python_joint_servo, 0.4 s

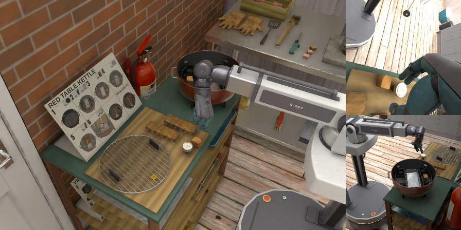R joints -4 94 82 25 -102 -143, 591 103 1021, 38 7 -92, -77 58 -27, 47, tips 15 17 122, 24 79 123, 7 79 123, -8 31 78, -18 32 71. Torso joints 697. Base. Camera 315 977 1981, 29 -64 -71, -91 -42 1
arm.servo_j([-0.065, 1.647, 0.082, 0.438, -1.773, -2.500])
arm.gripper.move(0.047)
arm.move_thumb(0.015, 0.017, 0.122)
arm.move_index(0.024, 0.079, 0.123)
arm.move_middle(0.007, 0.079, 0.123)
arm.move_ring(-0.008, 0.031, 0.078)
arm.move_little(-0.018, 0.032, 0.071)
torso.move(0.697)
base.move(0.000, 0.000, 0.000)

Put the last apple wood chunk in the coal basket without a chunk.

arm.servo_j([-0.126, 1.604, 0.110, 0.340, -1.896, -2.709])
arm.move_thumb(0.015, 0.016, 0.122)
arm.move_ring(-0.008, 0.032, 0.078)
